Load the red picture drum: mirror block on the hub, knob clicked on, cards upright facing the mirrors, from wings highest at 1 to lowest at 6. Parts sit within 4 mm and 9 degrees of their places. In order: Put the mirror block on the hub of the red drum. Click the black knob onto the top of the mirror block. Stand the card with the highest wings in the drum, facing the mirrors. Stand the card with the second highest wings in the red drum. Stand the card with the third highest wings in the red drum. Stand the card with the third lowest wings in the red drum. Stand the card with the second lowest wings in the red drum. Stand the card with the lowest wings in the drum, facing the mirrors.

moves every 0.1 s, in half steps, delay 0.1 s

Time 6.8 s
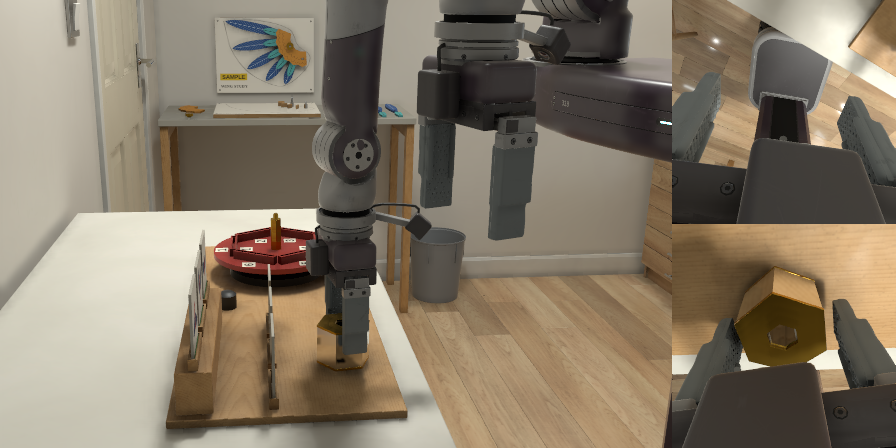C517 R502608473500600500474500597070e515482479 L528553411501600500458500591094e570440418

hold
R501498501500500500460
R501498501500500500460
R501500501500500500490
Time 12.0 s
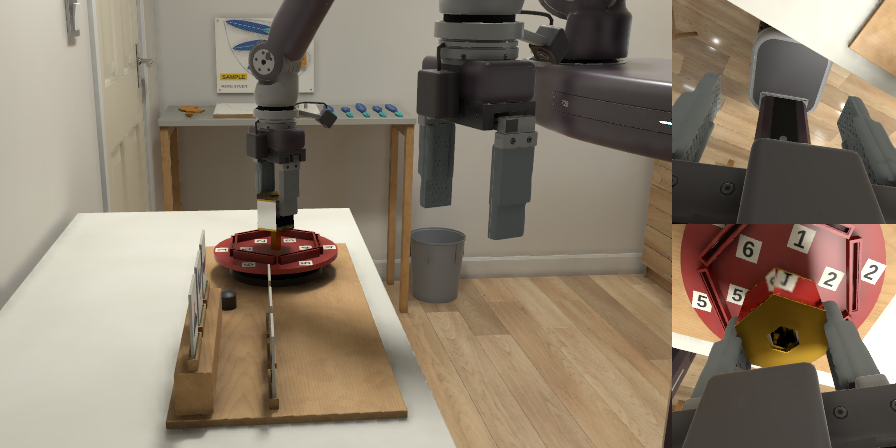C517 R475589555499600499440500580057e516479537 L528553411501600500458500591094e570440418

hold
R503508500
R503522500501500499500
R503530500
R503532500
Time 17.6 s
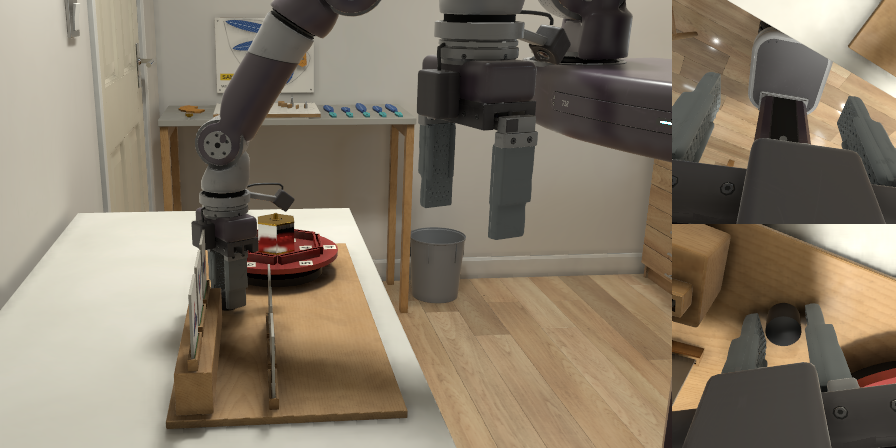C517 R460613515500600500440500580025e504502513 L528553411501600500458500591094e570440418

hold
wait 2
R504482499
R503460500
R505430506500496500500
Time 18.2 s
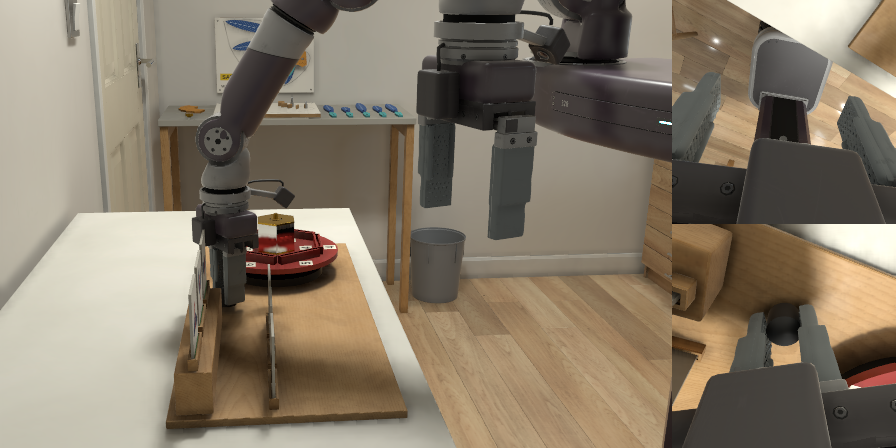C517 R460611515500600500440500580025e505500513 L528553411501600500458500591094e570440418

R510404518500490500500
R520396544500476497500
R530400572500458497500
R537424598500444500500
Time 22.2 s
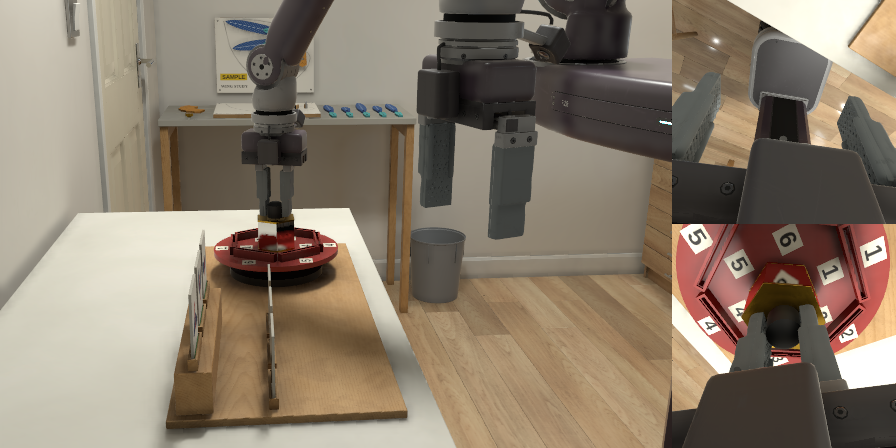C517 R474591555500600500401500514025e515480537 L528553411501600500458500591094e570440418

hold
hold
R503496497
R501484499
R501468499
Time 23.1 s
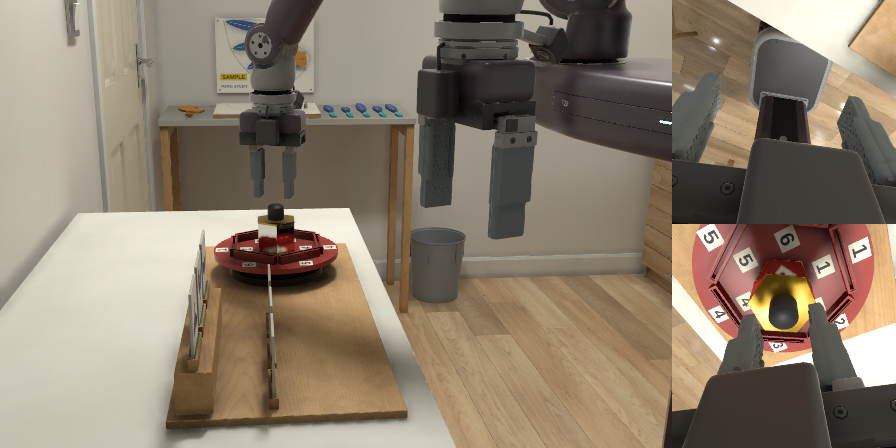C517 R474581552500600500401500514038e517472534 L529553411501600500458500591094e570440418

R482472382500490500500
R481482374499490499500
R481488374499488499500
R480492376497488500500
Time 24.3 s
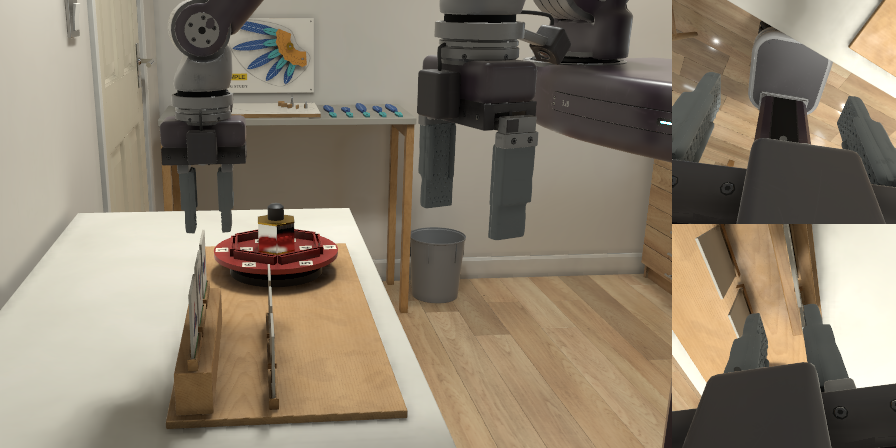C517 R460575475500600500400500490031e512474490 L528553411501600500458500591094e570440418

R500510482
hold
hold
hold
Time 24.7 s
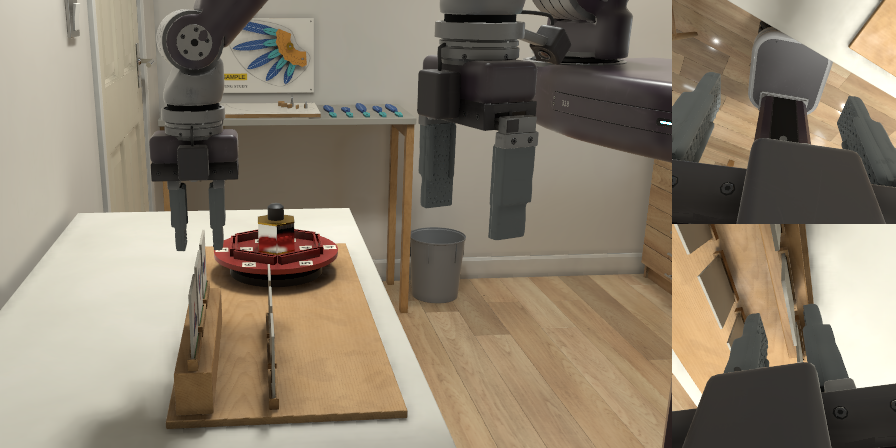C517 R459577469500600500401500488031e511477487 L529553411501600500458500591094e570440418

hold
hold
hold
R501498501
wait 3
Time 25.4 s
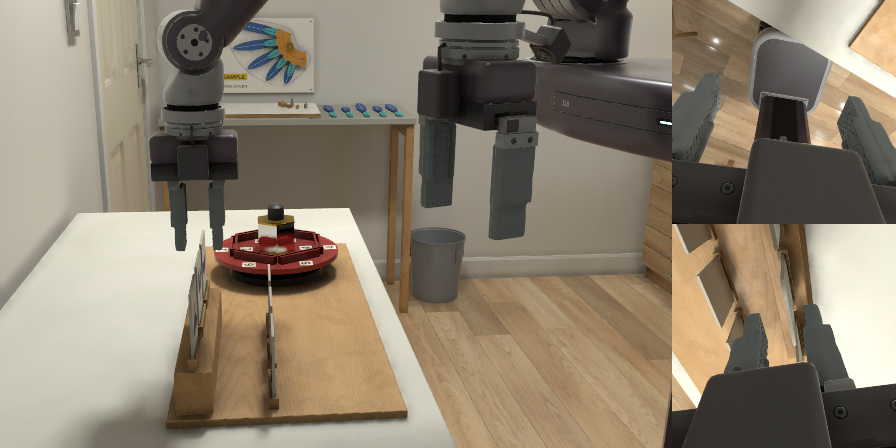C517 R459577469500600500401500488031e511477487 L529553411501600500458500591094e570440418

R498516504500500500494
R495536507500500500493
R497558505
R500572503
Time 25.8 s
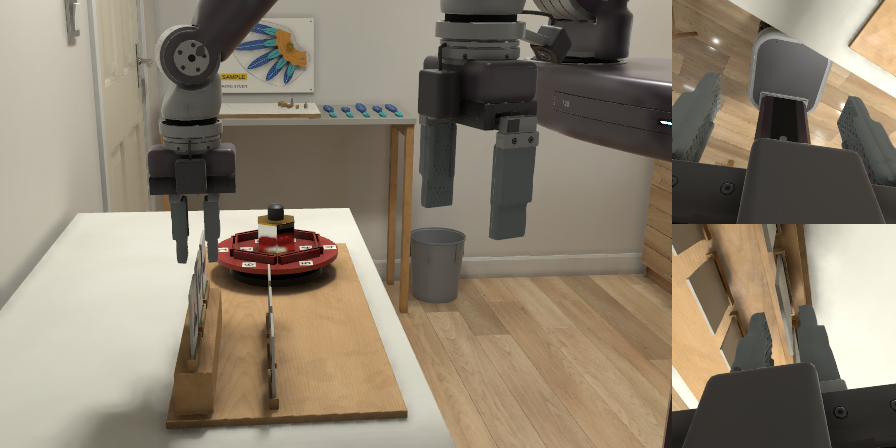C517 R458583470500600500401500488024e509481487 L529553411501600500458500591094e570440418

R501562501
R503540500500500500491
R503518500
R503506500
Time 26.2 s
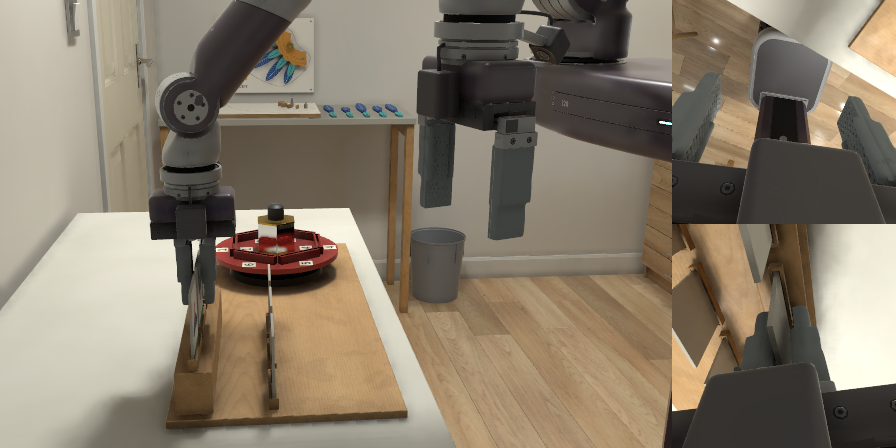C517 R458595470501600500401501488015e507491487 L528553411501600500458500591094e570440418

hold
hold
R501498501499500501485
hold
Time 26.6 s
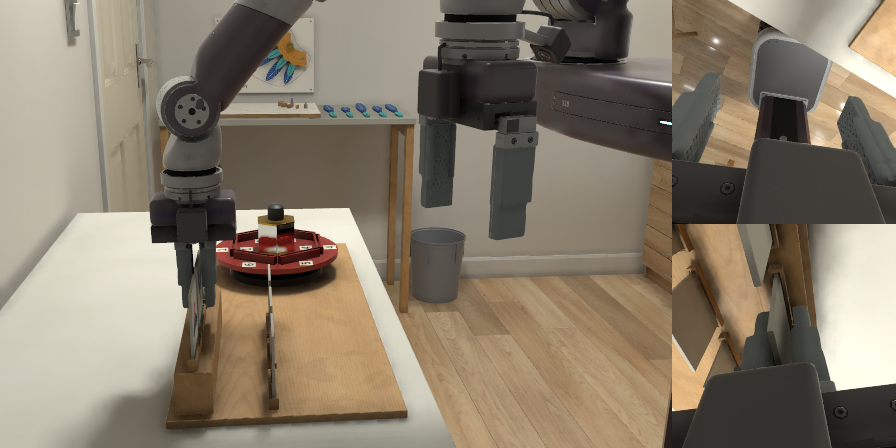C517 R458596470501600500401501488007e507492487 L529553411501600500458500591094e570440418

R503498500
hold
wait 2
R503484500
R503464500
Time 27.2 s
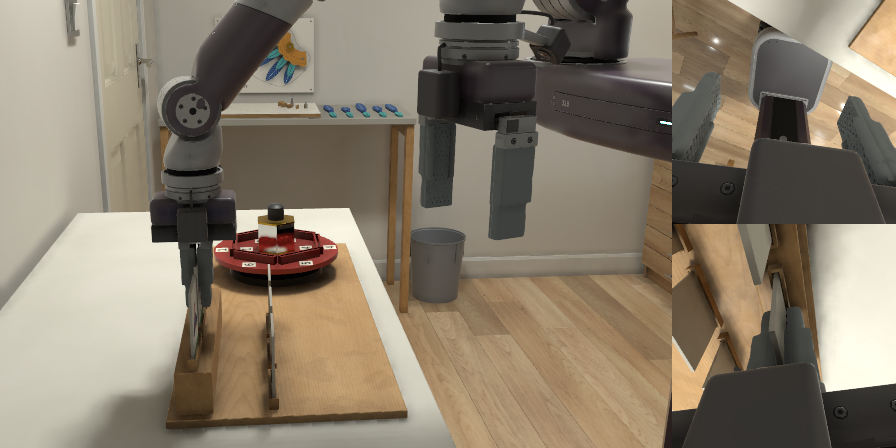C517 R458595470500600499401500488006e507492487 L529553411501600500458500591094e570440418

R501434499
R503408500
R503394500501500499500
R503396506
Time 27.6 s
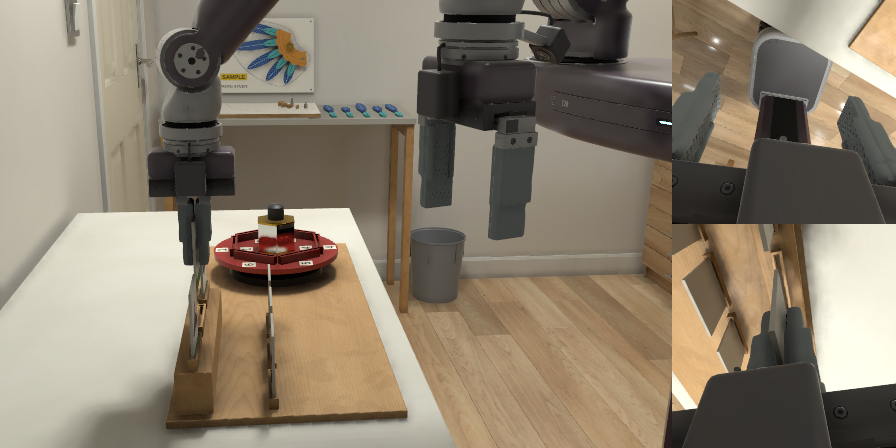C517 R458580470500600499401500488006e509481488 L529553411501600500458500591094e570440418

R501414537503500497500
R499442574504500496500
R500464605504500496500
R501480623507500496500
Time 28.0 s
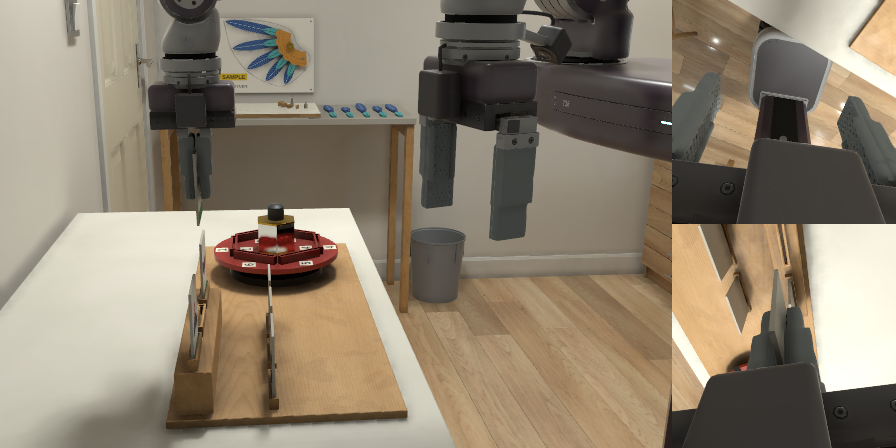C517 R457563481501600501401501488006e513468493 L529553411501600500458500591094e570440418

R500492632507500496500
R502498630507500496500
R502504630507500496500
R500510632507500496500e483510561 Le497504500
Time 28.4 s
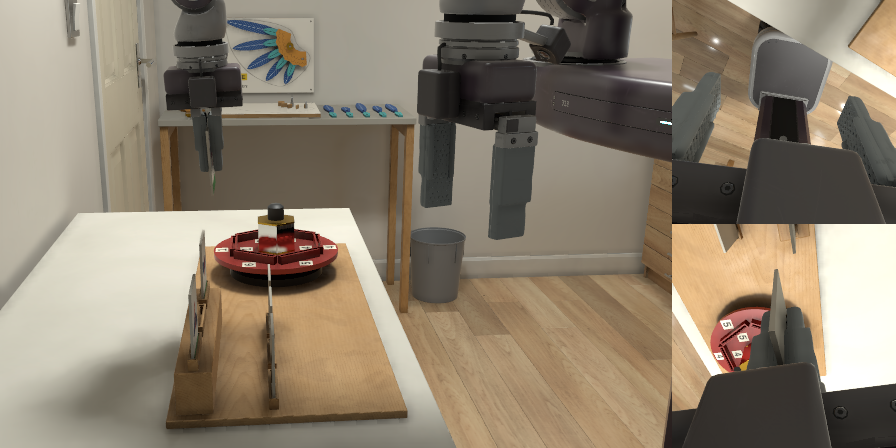C517 R457562510504600505401505488006e512465507 L529553411501600500458500591094e570440418

R499520627507500496500
R500534626509500498500
R501552618509500498500
R502570603507500496500
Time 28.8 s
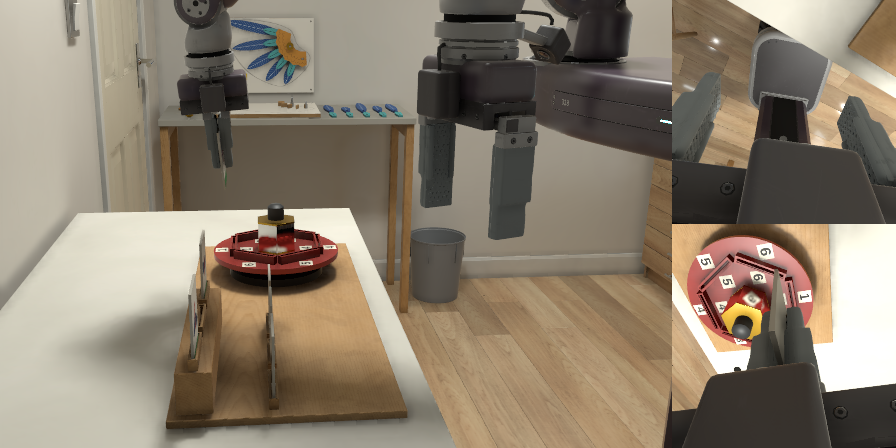C517 R457568538508599510401509489006e509470521 L528553411501600500458500591094e570440418

R500584572
R502592544504500502500
R502572520
R504548504
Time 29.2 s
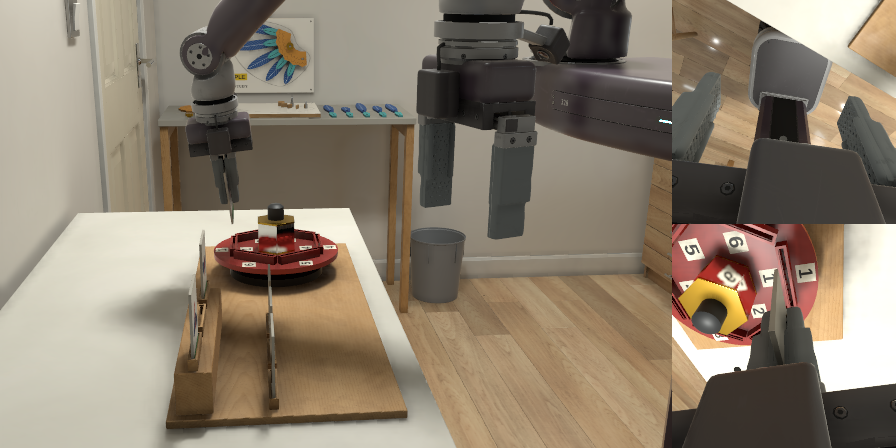C517 R457587552510599512401511489006e504486530 L528553411501600500458500591094e570440418

R503522497
hold
hold
hold
R501508501
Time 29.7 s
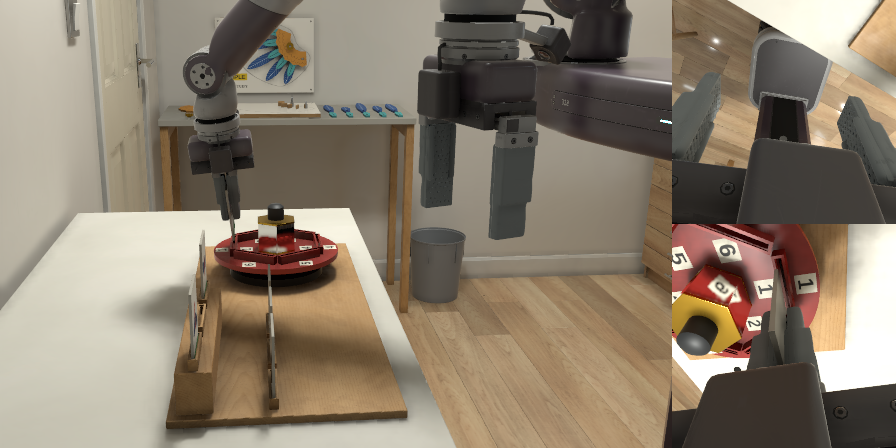C517 R457592552509599513401510489006e504491530 L529553411501600500458500591094e570440418

R501516501499500499500
R501514499
R501508499
R504502499
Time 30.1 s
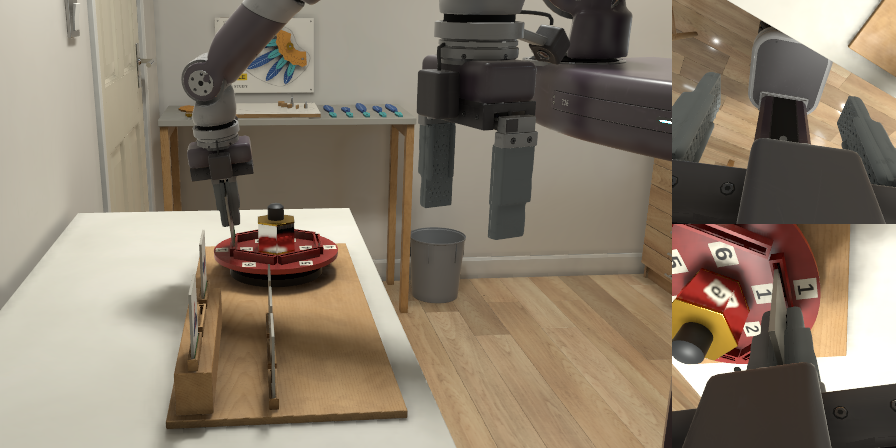C517 R456595553510599512401511489006e503494531 L528553411501600500458500591094e570440418

R507500499
R504500499
R501500499500500500500
R497500497
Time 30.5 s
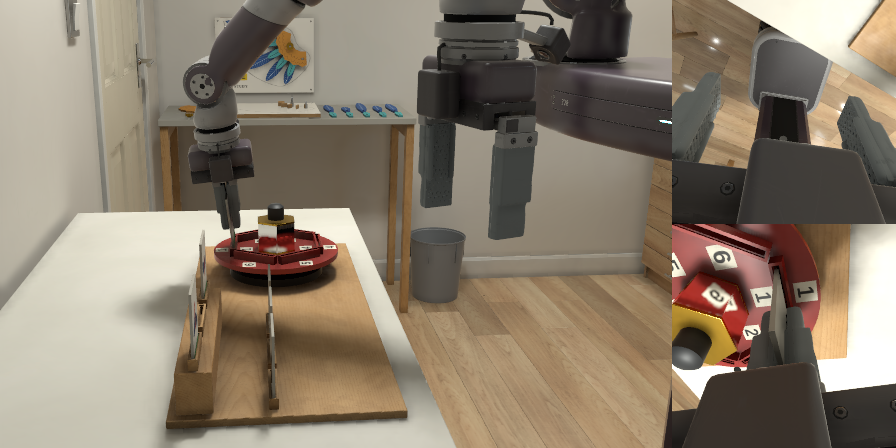C517 R457595552509599512401511489006e503495531 L529553411501600500458500591094e570440418

R495500494
R499500493500500503500
R503500495498500507500
R506504497495500510500
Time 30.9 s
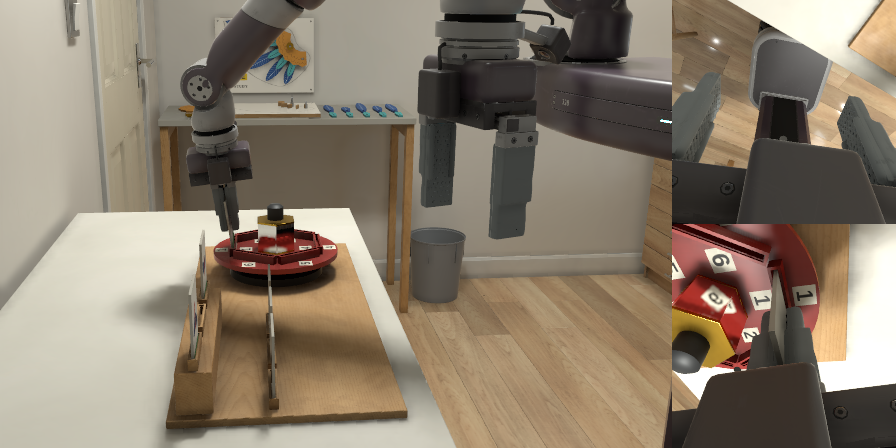C517 R456596552509599512401511489006e503496530 L529553411501600500458500591094e570440418

R506506500491500511500
R505508503484502509500
R504506507481502509500
R503504506487500506500
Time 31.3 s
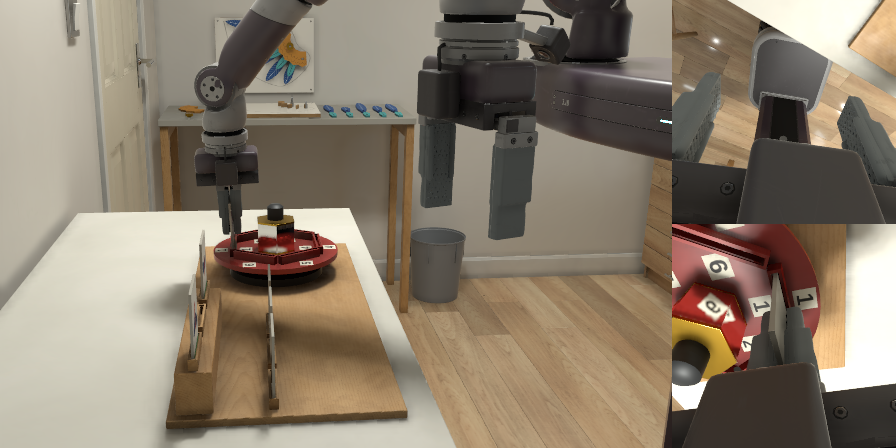C517 R457598552502600505401503489006e505494533 L529553411501600500458500591094e570440418

hold
hold
hold
R501498499500500500510
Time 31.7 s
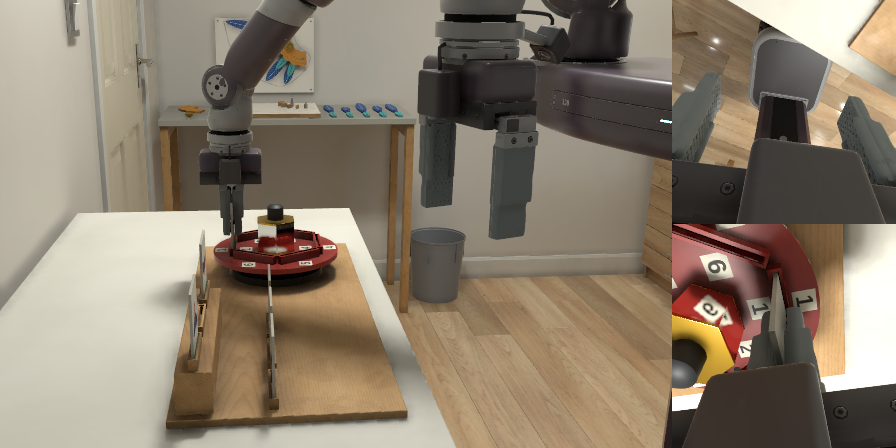C517 R457599553500600499401500489006e505494536 L529553411501600500458500591094e570440418

hold
hold
hold
R504488499
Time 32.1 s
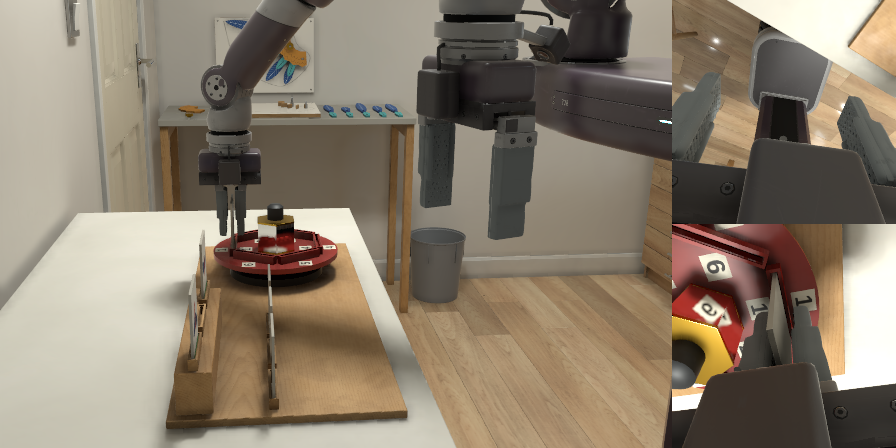C517 R457599553500600499401500489016e505494536 L528553411501600500458500591094e570440418

R504472499
R503446500
R503418500
R505408490
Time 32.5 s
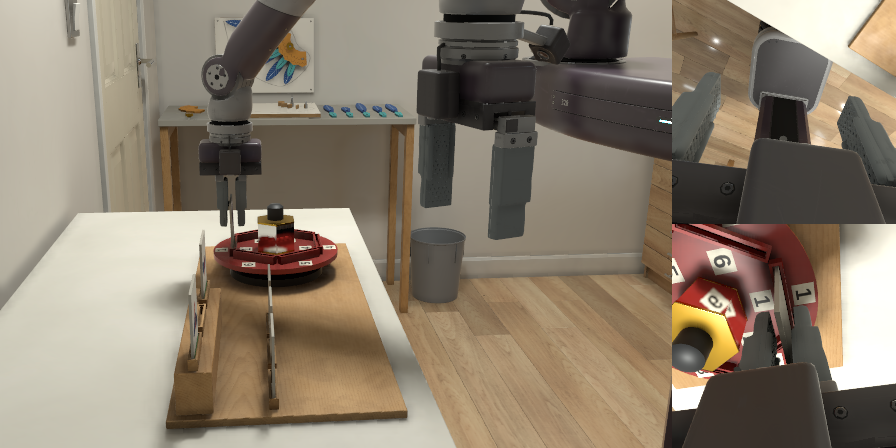C517 R457593553500600499401500489016e506489535 L528553411501600500458500591094e570440418

R508420474
R516438443500500497503
R526458404
R532474380499500499503
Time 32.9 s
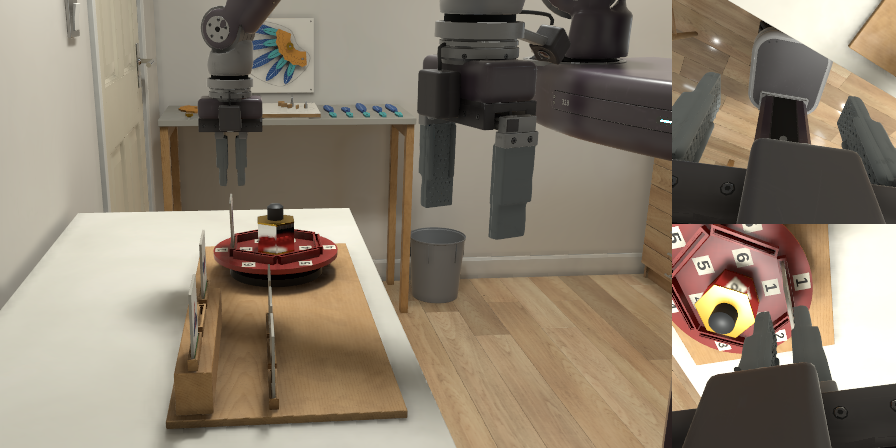C517 R458576547500600499401500489018e510474531 L529553411501600500458500591094e570440418

R534486370
R537492367
R537494367
R535498366501498499504
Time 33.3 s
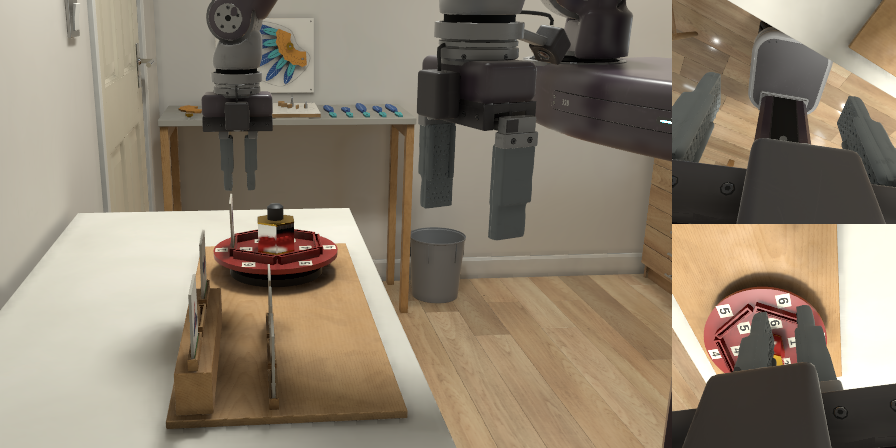C517 R465573519500600499401500489021e513465516 L528553411501600500458500591094e570440418

R534502367
R537506365499500499500
R535510366
R535516369497500500504
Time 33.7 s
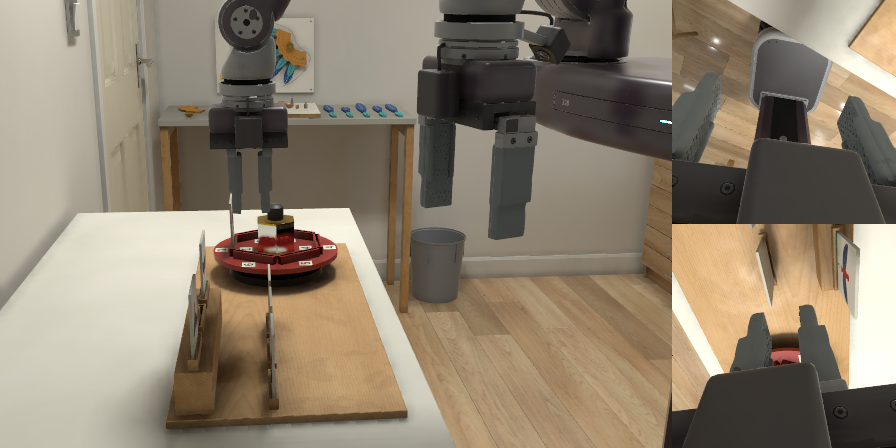C517 R472573490500600501401500488025e516463498 L528553411501600500458500591094e570440418

R534524370
R532538380
R528554394500500500500
R521558422
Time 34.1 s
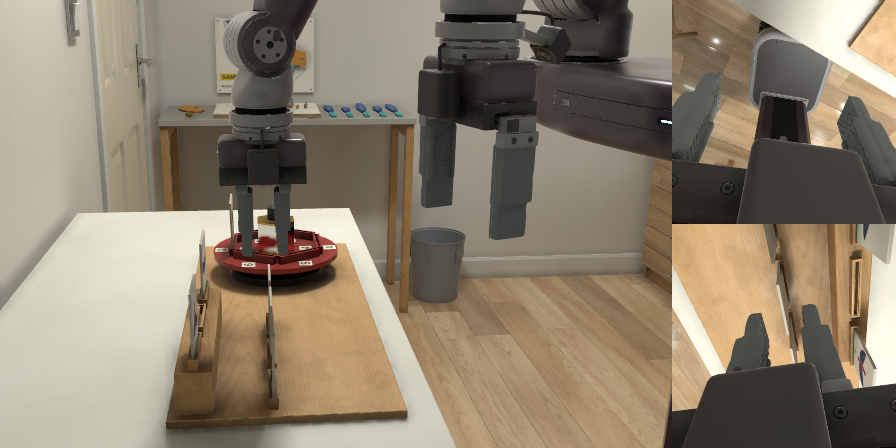C517 R479579462500600500401500488029e519468482 L529553411501600500458500591094e570440418

R512550460
R506532486
hold
hold
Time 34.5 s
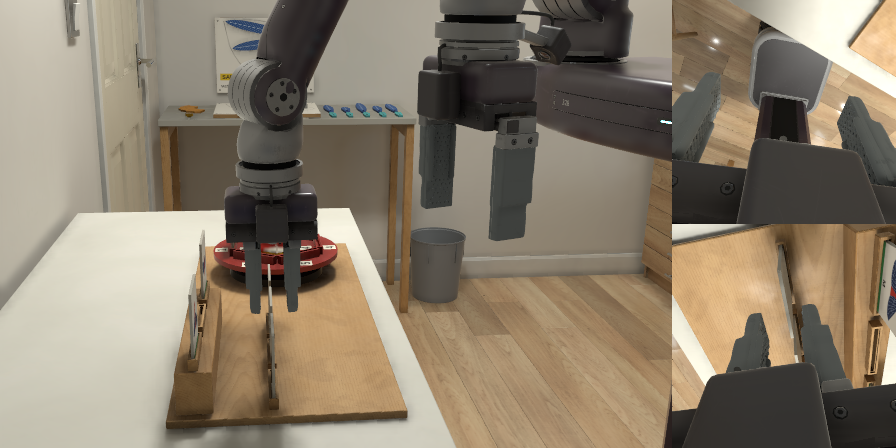C517 R482590451501600501401501488029e518477474 L529553411501600500458500591094e570440418

hold
R500500500
hold
hold
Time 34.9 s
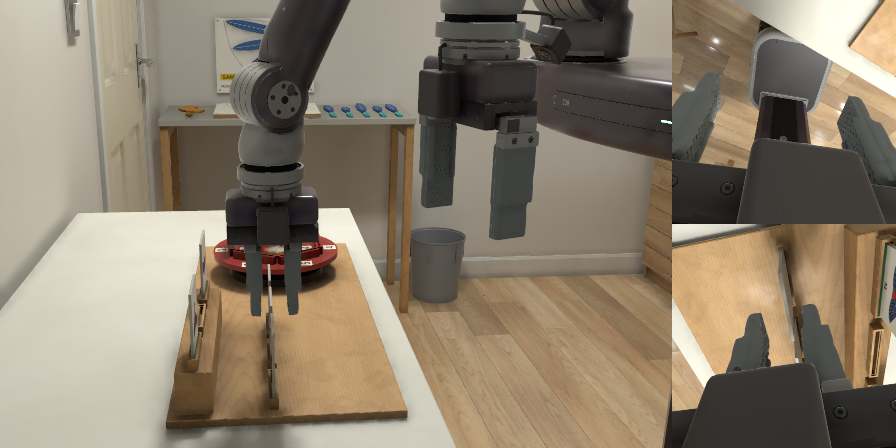C517 R482590451500600500401500488029e518478474 L529553411501600500458500591094e570440418

R500516500500500500496
R499538499
R499560499
R500572500
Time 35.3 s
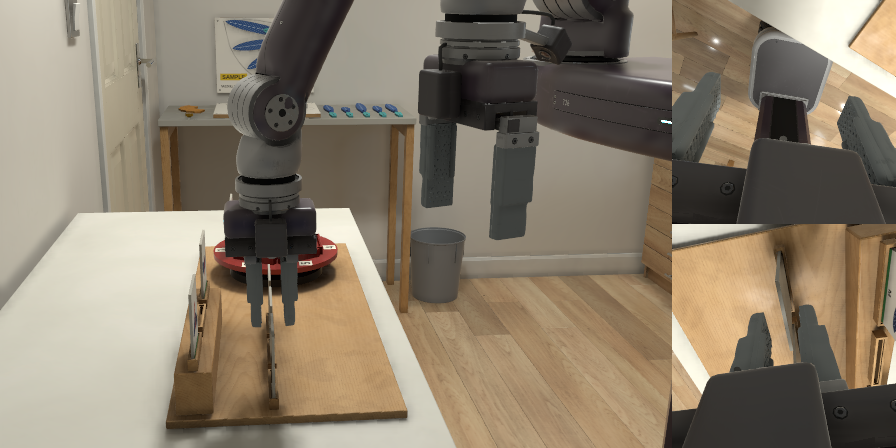C517 R481594451501600500401501488025e517482473 L529553411501600500458500591094e570440418

R501562501499500501500
R503542500499500501490
R504520502
R501506501
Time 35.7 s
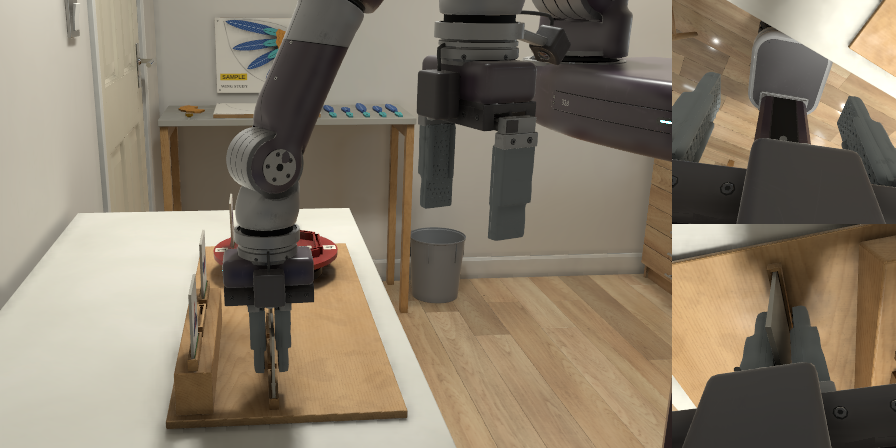C517 R481608451501600500401501488015e515493472 L528553411501600500458500591094e570440418

R501500501
hold
R503498500500500500485
hold
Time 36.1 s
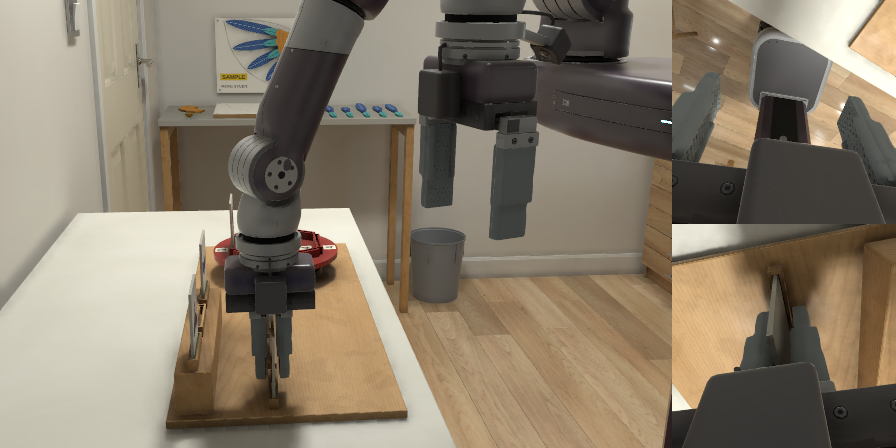C517 R481609451500600500401500488015e515494472 L529553411501600500458500591094e570440418

hold
hold
hold
hold
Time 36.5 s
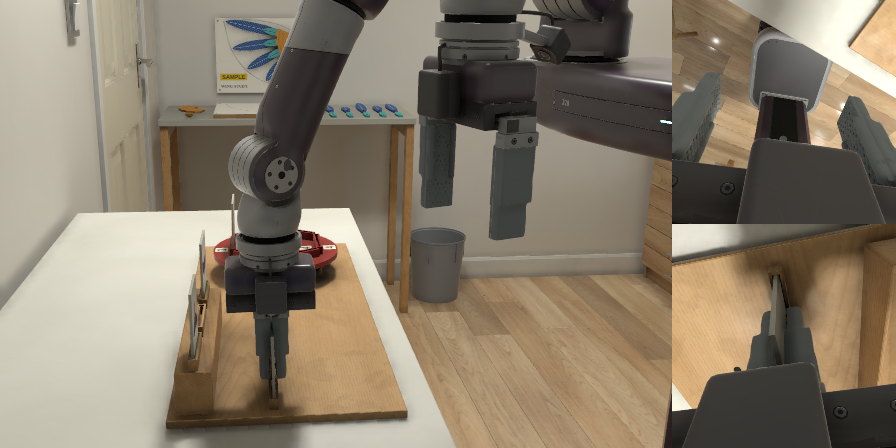C517 R481609451501600500401501488006e515494472 L529553411501600500458500591094e570440418

hold
R500482500
R501460501
R501428504
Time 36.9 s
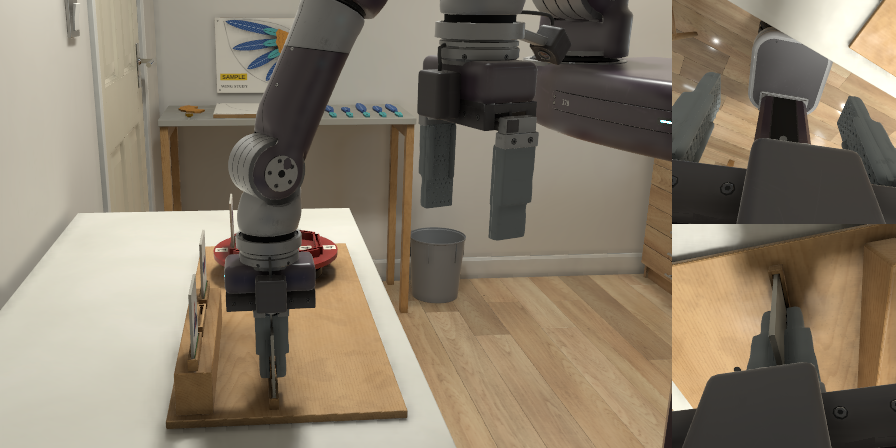C517 R481607451501600500401501488006e515493472 L529553411501600500458500591094e570440418

R501400507500502500500
R501380516500506500500
R498372528500508500500
R495370542499510499500
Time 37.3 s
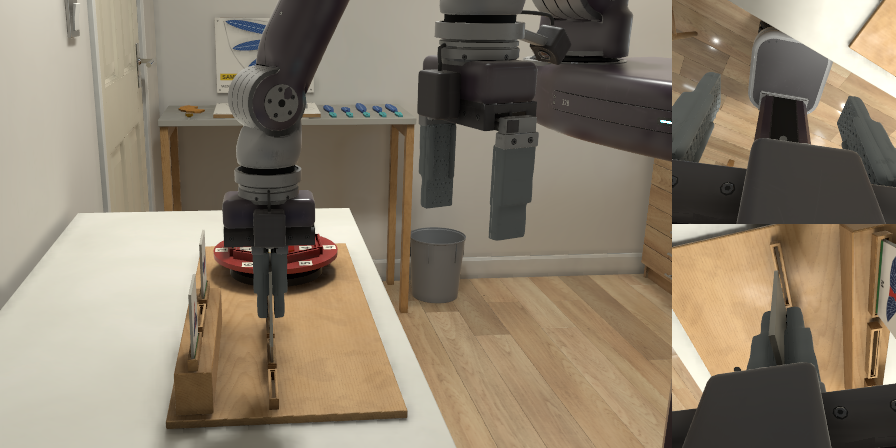C517 R481587453499600499400499490006e518475475 L529553411501600500458500591094e570440418

R491374556499514499500
R489386574499518499500
R488400589499522499500
R486414601497526497500
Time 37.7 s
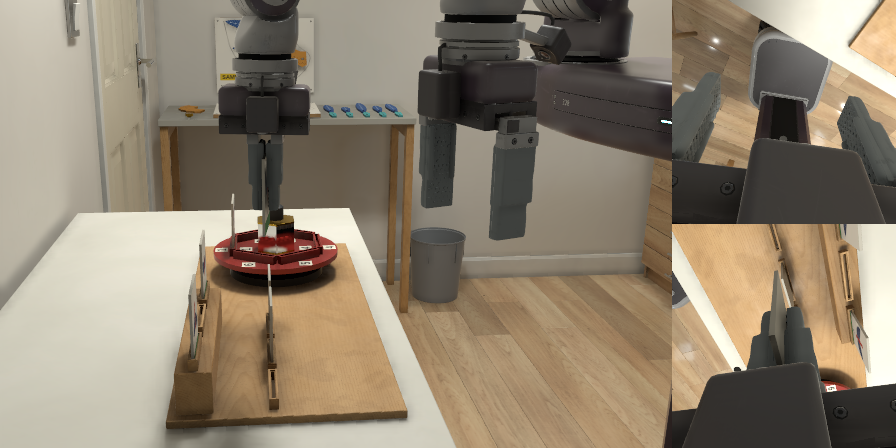C517 R479561465499600497400499501006e525455487 L529553411501600500458500591094e570440418

R485430613497530497500
R484444622497532500500
R482458626497532500500
R482470632496534498500
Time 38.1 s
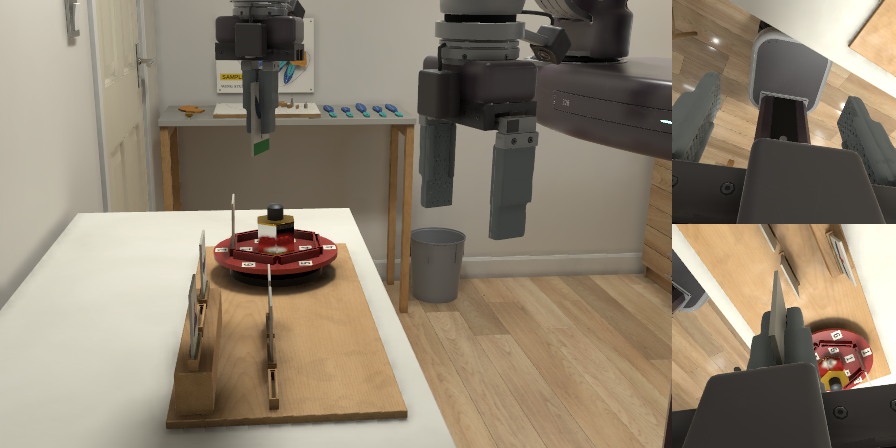C517 R475545489499600494402500522006e530444502 L529553411501600500458500591094e570440418

R482482632496534498500
R482490632496534498500
R481498635496534498500
R483508634497534497500
